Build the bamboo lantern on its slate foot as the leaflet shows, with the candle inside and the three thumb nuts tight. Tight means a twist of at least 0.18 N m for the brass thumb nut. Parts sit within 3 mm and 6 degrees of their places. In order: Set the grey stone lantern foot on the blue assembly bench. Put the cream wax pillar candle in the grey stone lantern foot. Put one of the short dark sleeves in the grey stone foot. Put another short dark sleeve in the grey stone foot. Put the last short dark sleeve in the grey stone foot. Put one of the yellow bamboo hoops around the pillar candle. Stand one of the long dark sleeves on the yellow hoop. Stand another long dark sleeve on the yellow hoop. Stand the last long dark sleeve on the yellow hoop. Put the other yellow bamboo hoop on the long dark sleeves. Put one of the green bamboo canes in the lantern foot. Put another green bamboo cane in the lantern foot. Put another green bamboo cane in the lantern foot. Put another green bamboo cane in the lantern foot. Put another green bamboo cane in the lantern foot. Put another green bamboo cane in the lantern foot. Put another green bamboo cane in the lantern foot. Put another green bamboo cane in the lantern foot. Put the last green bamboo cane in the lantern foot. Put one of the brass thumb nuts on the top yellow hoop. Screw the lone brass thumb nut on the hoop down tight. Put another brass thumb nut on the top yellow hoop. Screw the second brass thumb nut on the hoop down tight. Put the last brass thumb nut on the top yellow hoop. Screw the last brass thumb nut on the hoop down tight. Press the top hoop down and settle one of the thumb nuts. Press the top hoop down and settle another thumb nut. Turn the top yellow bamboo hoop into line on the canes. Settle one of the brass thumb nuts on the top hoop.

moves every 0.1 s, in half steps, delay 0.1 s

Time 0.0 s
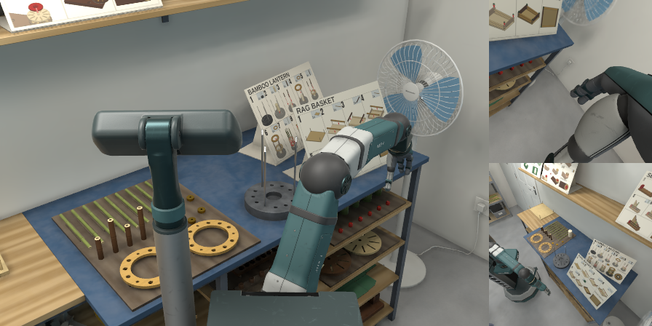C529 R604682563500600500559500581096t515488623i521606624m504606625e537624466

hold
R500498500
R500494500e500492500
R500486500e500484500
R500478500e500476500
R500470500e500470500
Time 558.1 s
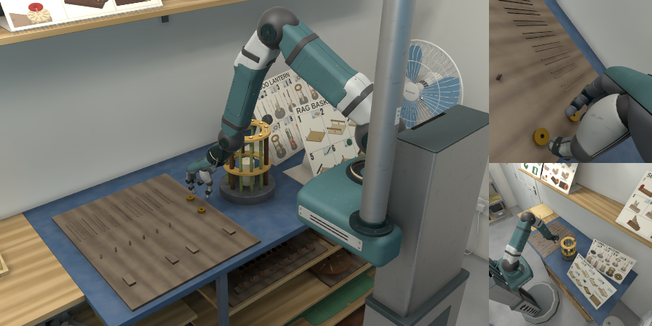C529 R461705581500600500416500554021t515522624i515572626m506544574e517572550

hold
hold
R500514500
R500528500
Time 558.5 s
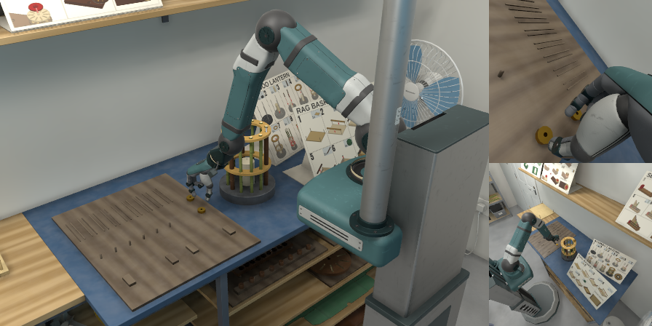C529 R461707581500600500416500554021t515522624i515572626m506544574e516573551

R500540500
R502544500
R502536500
R500524502
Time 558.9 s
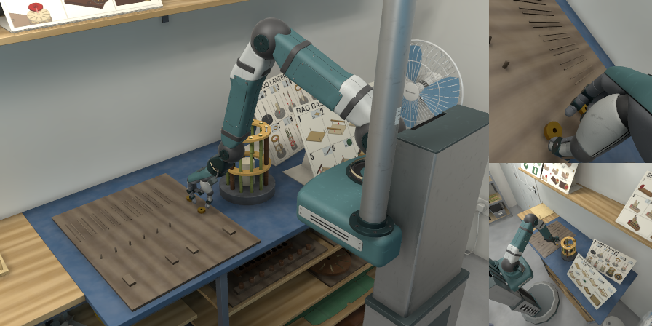C529 R461715581500600500416500554021t515522624i515572626m506544574e513579553

R500518502
R500514500
R500508500
R500502500
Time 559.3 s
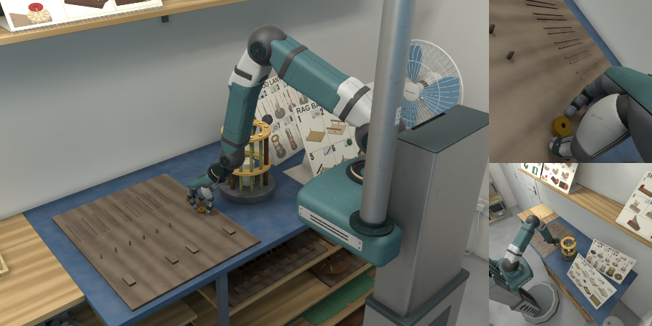C529 R461719582500600500416500554021t515522624i515572626m506544574e511583554

hold
Rt500512500i501487500
hold
Rt500512500i500490499
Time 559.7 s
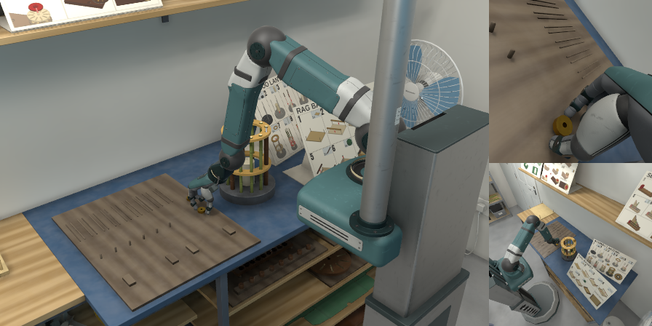C529 R461719582500600500416500554013t515527624i516566626m506544574e511583554

Rt500501499
Rt501505498i501492497m500500499
Rt501509497i502488496m500500497
Rt501512497
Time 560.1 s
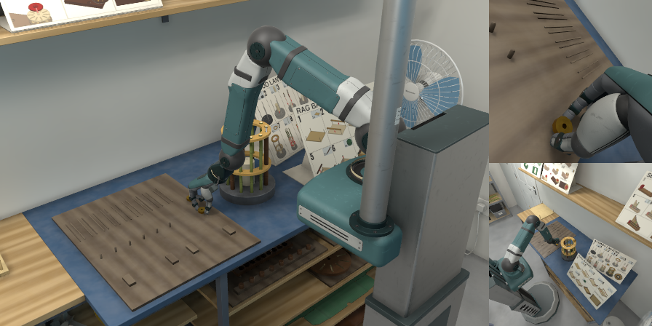C529 R461719581500600500416500554011t515527625i515563626m506544574e511583554

Rm500500497
Rm500500497
Rt501511497m500500497
hold
Rm500500497
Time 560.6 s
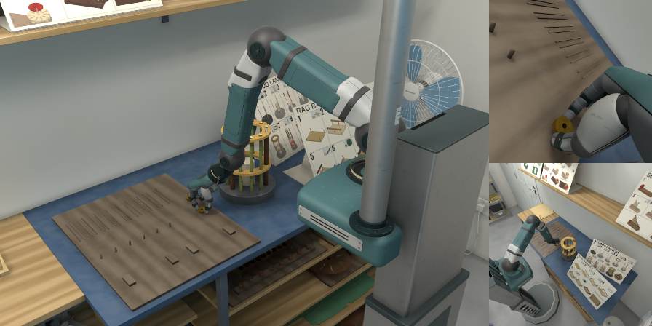C529 R461719582500600500416500554011t515527624i515563625m507544569e511583554

hold
R500492500
R500480500m500500497
R500464500
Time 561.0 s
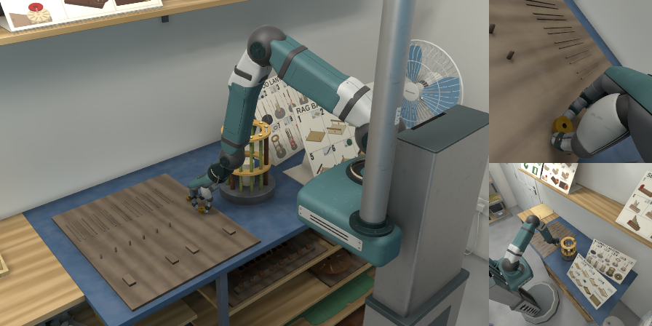C529 R461718582500600500416500554011t515528624i515563625m507544566e511583554

R502452500
R500434500m500501498
R500414500
R504400504500502500500
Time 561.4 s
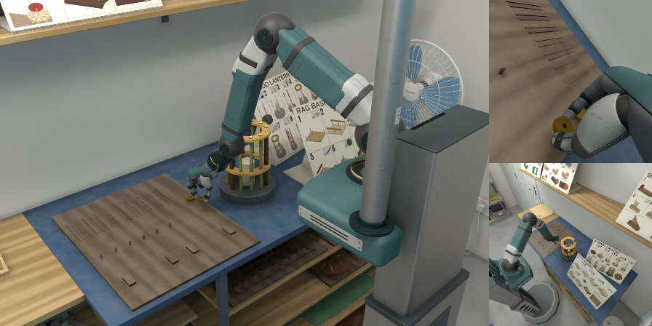C529 R461706582500600500416500554011t515528624i515563625m507545563e515575551

R513394511500504500500
R523396523500506500500
R536404534500510498500
R544412544498514498500
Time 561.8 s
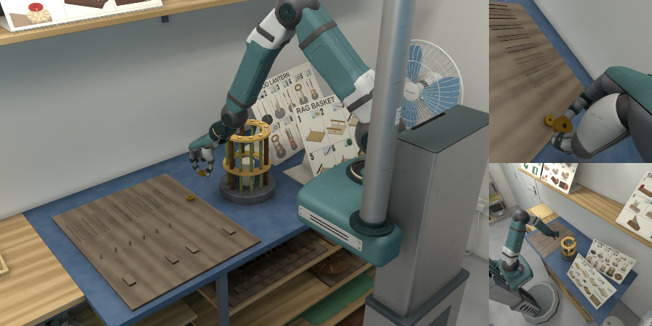C529 R464684585499600500418499557011t515528624i515563625m507545563e528559545

R548416552500516500500
R553418556500516500500
R557418557500516498500
R555420555500516498500
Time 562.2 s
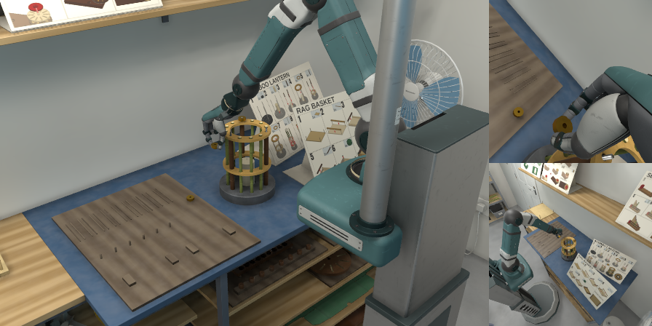C529 R474666595499600500425500566011t515528624i515563625m507545563e542549541

R548428550500514498500
R540450542500512500500
R527482531500508500500
R517502519500504500500
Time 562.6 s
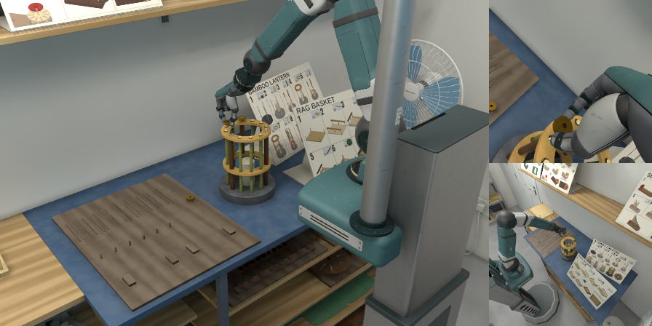C529 R483654604500600500432500573011t515528624i515563625m507545563e552544537

hold
hold
R502500502500500500500
hold
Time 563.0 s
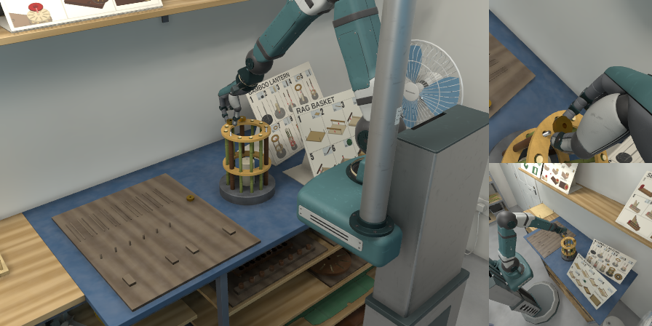C529 R485654606500600500433500574011t515528624i515563625m507545563e552544538

hold
R500500500
R500504500
R500508500
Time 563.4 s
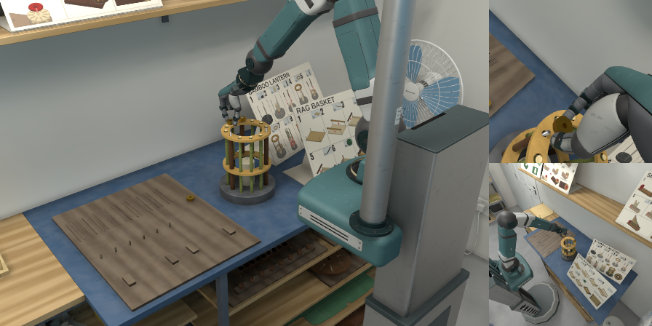C529 R485655606500600500433500574011t515528624i515563625m507545563e552544538

R500512500
R500512500
R500512500
R498512500
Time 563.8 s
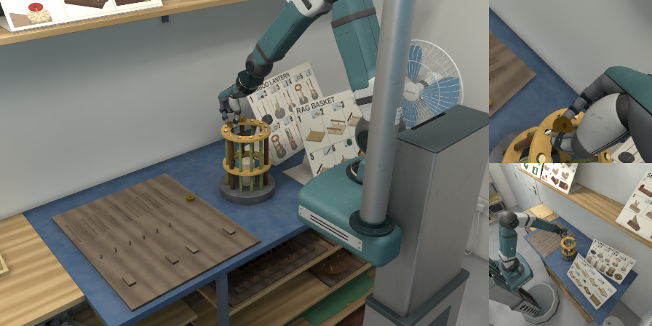C529 R485657606500600500433500574011t515528624i515563625m507545563e551545539

R498510500
R500510500
R500510498
R500510500t500511497
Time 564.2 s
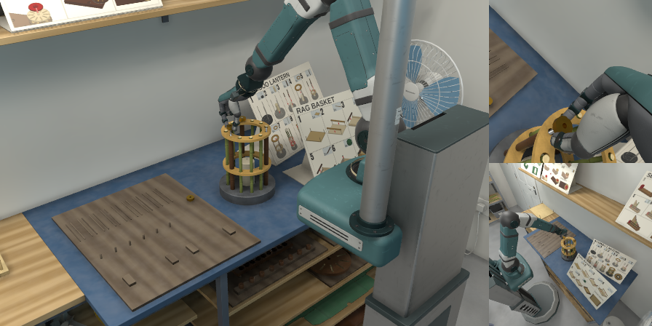C529 R485659606500600500433500574011t515528624i515563625m507545563e550546540

R500510500
R500508500
R500508500
R502508500
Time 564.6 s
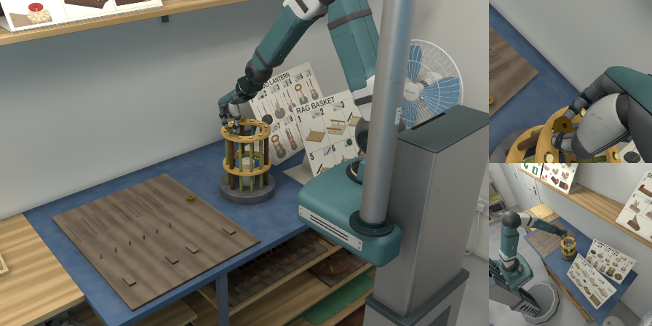C529 R485661606500600500433500574011t515528624i515563625m507545563e549546541

R502510500
R500510500
hold
hold
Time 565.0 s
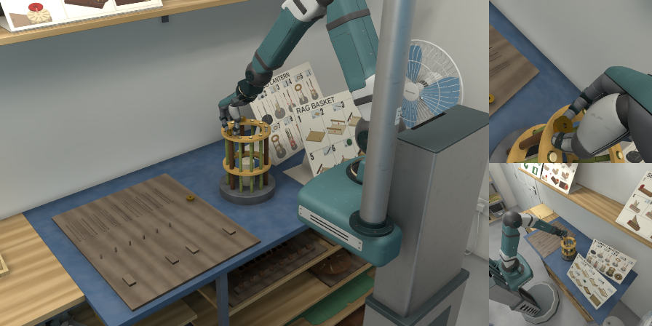C529 R485663606500600500433500574011t514528624i515563625m507545563e548547542

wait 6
Rt501508498i501492498m500500501
Rt500498500i500502500m500500502
Rt499495500i501505500m500500503
Rt495496500i505503500
Rt489500500i511499500m500500502
Rt486506500i514495500m500500502
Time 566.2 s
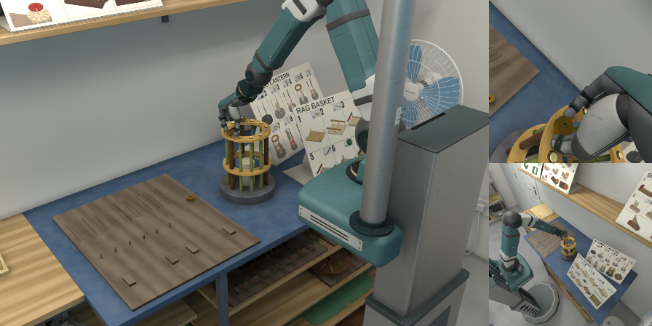C529 R485663606500600500433500574016t513525624i517567626m507545565e548547542

Rt487508500i511493500
Rt495509500i504492499m500500502
Rt504511499i497490498
Rt510512499i494488497
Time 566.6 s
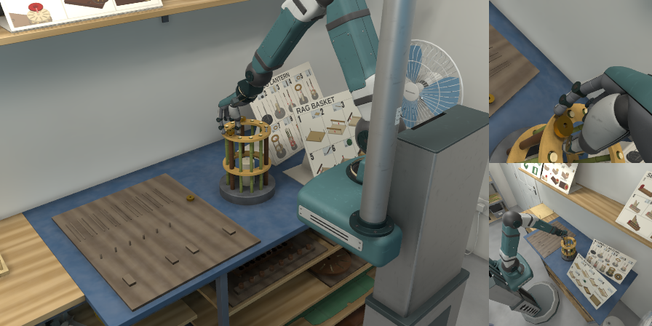C529 R485663606500600500433500574007t498531624i531560626m507545567e548547542

Rt511507500i494491498
hold
Rt510506499i494492497m500500501
Rt511507498i494492496
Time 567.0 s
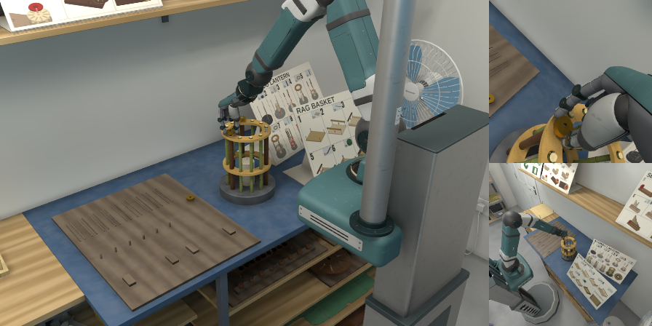C529 R485663606500600500433500574003t502534625i528558626m507545568e548547542

Rt512508498i494492496
Rt512508497i494492496
Rt511510497i494491496
Rt511511496i495490496
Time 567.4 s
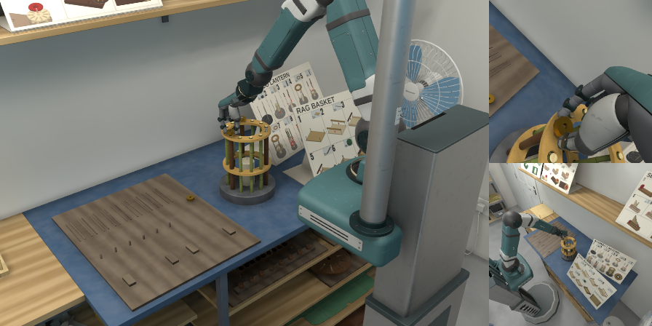C529 R485663606500600500433500574008t507530625i523561626m507545569e548547542

hold
Rt503499500i497501500
Rt502497500i499503500
Rt501495500i499505500
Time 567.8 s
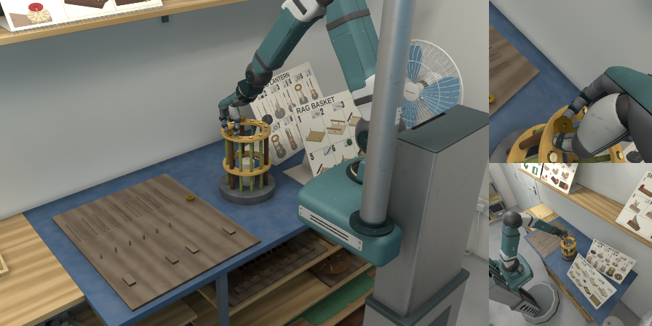C529 R485663606500600500433500574011t513528624i516563626m507545569e548547542

Rt498497500i503503500
Rt491500500i508500500
Rt486505500i513496500
Rt486508500i513493500
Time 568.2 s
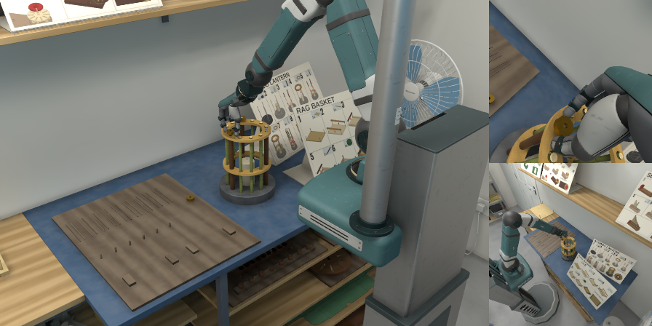C529 R485663606500600500433500574017t511524624i519567626m507545569e548547542

Rt493508500i508492500
Rt501510499i500491498
Rt508511499i494488497
Rt510511498i493488496
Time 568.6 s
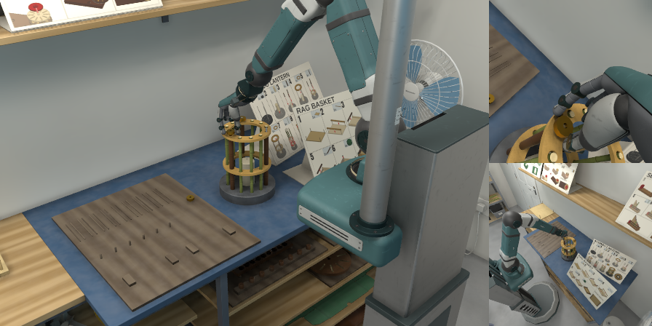C529 R485663606500600500433500574004t499533624i531559626m507545569e548547542

Rt510506500i494492498
Rt510506499
Rt510507499i494492497
Rt511507498i494492496
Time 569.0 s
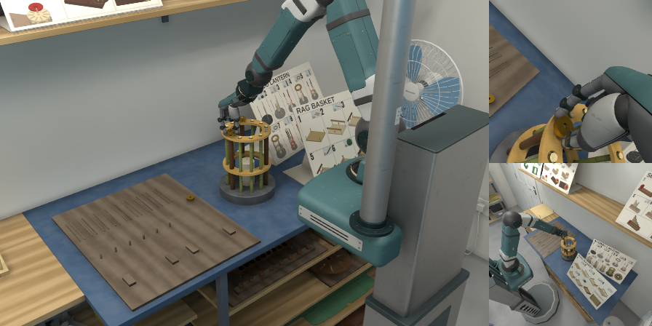C529 R485663606500600500433500574003t502533624i527558626m507545569e548547542

Rt512508498i494492496
Rt512509497i494491496
Rt512510497i495491496
Rt511511496i496489496
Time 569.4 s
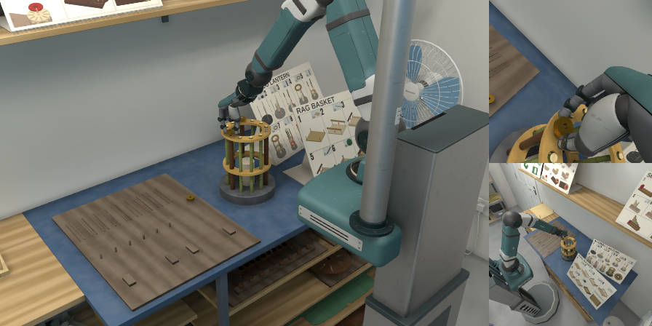C529 R484663606500600500433500574009t507529624i521562626m507545569e548547542

hold
Rt503498500i498502500
Rt501495500i499505500
Rt499496500i501505500
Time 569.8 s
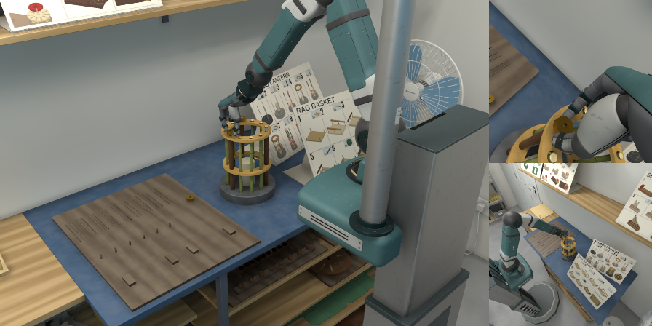C529 R485663606500600500433500574012t514528624i516563626m507545569e548547542

Rt494498500i506502500
Rt488503500i511497500
Rt485507500i513493500
Rt489509500i510492500
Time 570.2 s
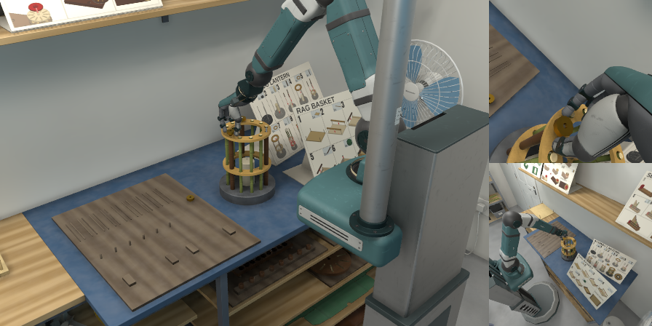C529 R485663606500600500433500574017t508524624i521567626m507545569e548547542

Rt497509500i503492499
Rt506511499i496490498
Rt510512499i493488497
Rt511507500i495491498
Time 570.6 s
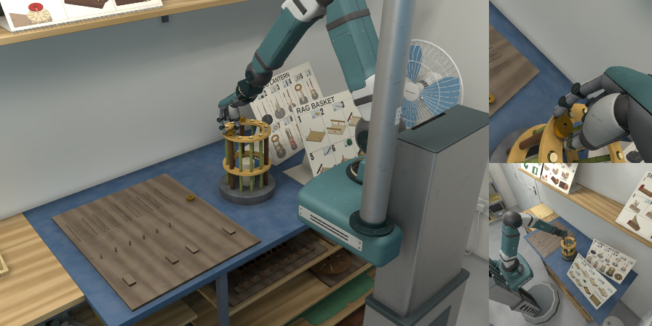C529 R485663606500600500433500574002t500534624i529558625m507545569e548547542

Rt510506499i495492497
Rt510506499
Rt511507498i494492496
Rt512508498i494492496
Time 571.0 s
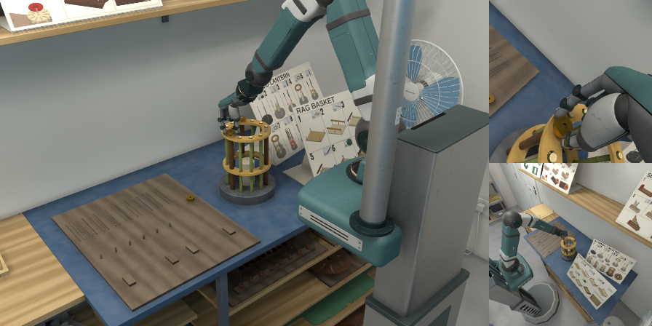C529 R485663606500600500433500574004t503533624i527558626m507545569e548547542

Rt512508497i493492496
Rt512509497i494491496
Rt511511496i495490496
R502500500t510512497i497489497
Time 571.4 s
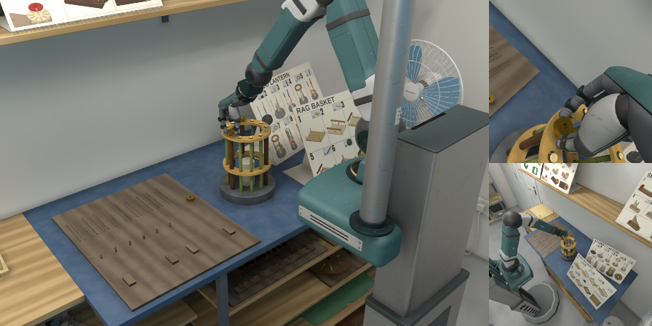C529 R484663606500600500433500574010t508529624i520562626m507545569e548547542

Rt504500500i497501500
Rt502496500i499504500
Rt500495500i500504500
Rt496497500i504502500
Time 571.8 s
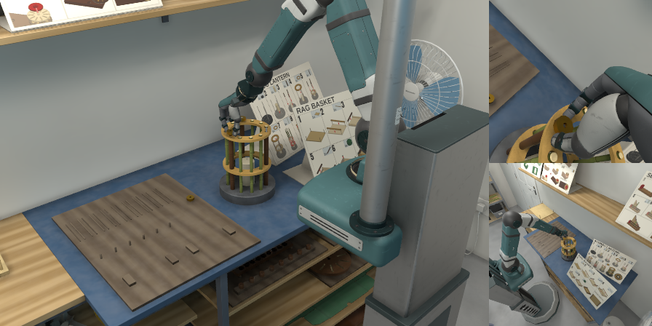C529 R485663606500600500433500574013t514527624i515565626m507545569e548547542

Rt490501500i509499500
Rt485506500i513495500
Rt486508500i512493500
Rt494509499i506492499
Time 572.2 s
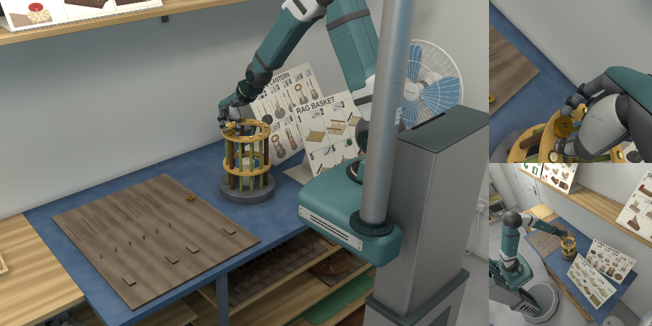C529 R485663606500600500433500574015t505526625i524566626m507545569e548547542

Rt503510499i498490498
Rt510512499i494488497
Rt511507500i494491498
Ri495492497
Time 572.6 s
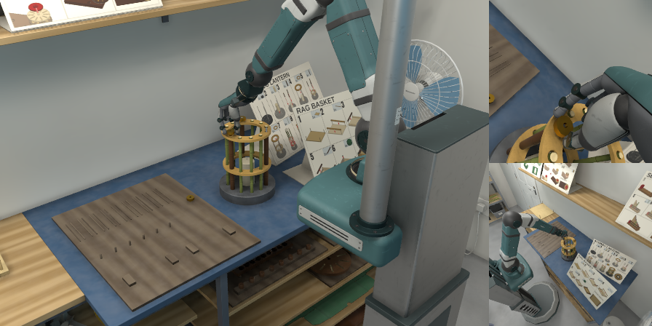C529 R485663606500600500433500574001t500535624i529557625m507545569e548547542

Rt510506499i495492497
Rt510506498i494492496
Rt511507498i494492496
Rt512508497i494492496
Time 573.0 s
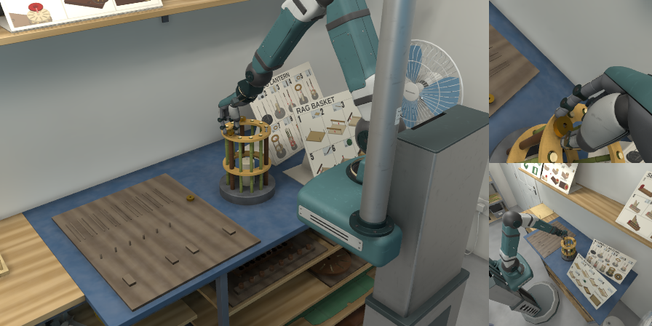C529 R485663606500600500433500574004t503533624i526559626m507545569e548547542

Rt512509497i494491496
Rt512510497i495490496
Ri495489497
Rt504499500i496500500
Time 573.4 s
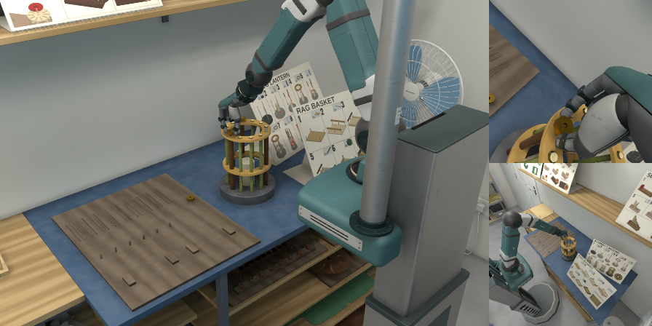C529 R485663606500600500433500574010t510529624i519563626m507545569e548547542

Rt503497500i498502500
Rt501495500i500504500
Rt499497499i502503499
Rt493499500i507501500
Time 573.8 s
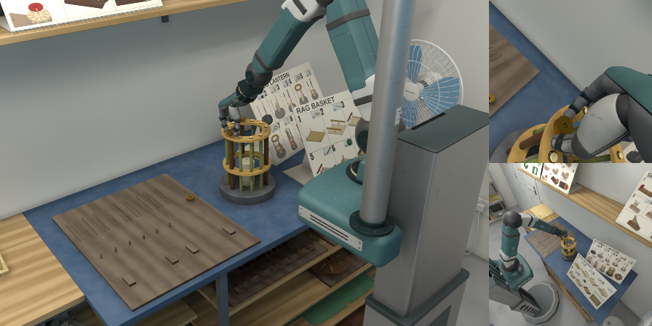C529 R485663606500600500433500574015t514525624i515566626m507545569e548547542

Rt487504500i512496500
Rt486507500i514493500
Rt491509500i509492500
Rt499510500i501491499
